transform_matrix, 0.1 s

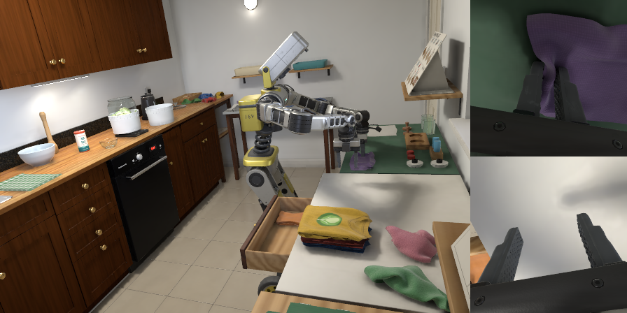R 396 -239 897, 0 0 -100, 99 -10 0, 60. L 487 135 813, -1 -9 -100, -10 -99 9, 14. Base. Camera 364 -1817 1501, -28 91 -31, 96 25 -14
right matrix: 0.102 0.995 -0.001 0.396 0.995 -0.102 0.005 -0.239 0.005 -0.001 -1.000 0.897; gripper: 0.060
left matrix: 0.995 -0.099 -0.012 0.487 -0.100 -0.991 -0.092 0.135 -0.003 0.092 -0.996 0.813; gripper: 0.014
base: 0.000 0.000 0.000

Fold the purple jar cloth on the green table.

right matrix: 0.102 0.995 -0.002 0.396 0.995 -0.102 0.005 -0.239 0.005 -0.002 -1.000 0.896
left matrix: 0.995 -0.099 -0.012 0.485 -0.100 -0.989 -0.109 0.127 -0.001 0.110 -0.994 0.810; gripper: 0.007
